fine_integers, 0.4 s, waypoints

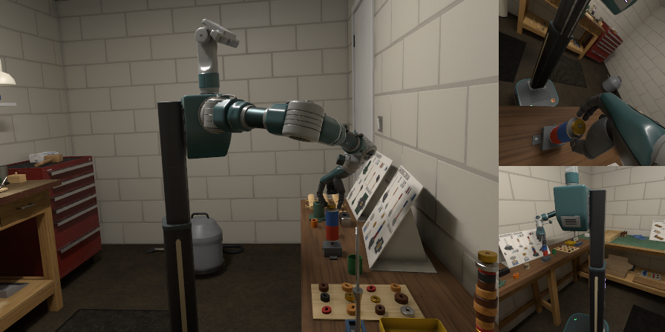R 421 -211 178, 1 1 -100, -59 81 0, 40, tips 15 19 124, 24 74 126, 6 74 125, -10 40 66, -21 39 60. Base. Camera -112 -1448 515, 20 97 -14, 98 -21 -5
42063,-21138,17771,-9740,29712,116,3993,1486,1906,12429,2379,7379,12574,616,7419,12543,-999,3999,6588,-2140,3912,5968,0,0,0

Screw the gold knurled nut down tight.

42057,-21181,17711,-22568,21715,-13,3048,1486,2406,12429,2379,6779,12574,616,6919,12543,-1006,4016,6556,-2074,3909,5891,3,6,3
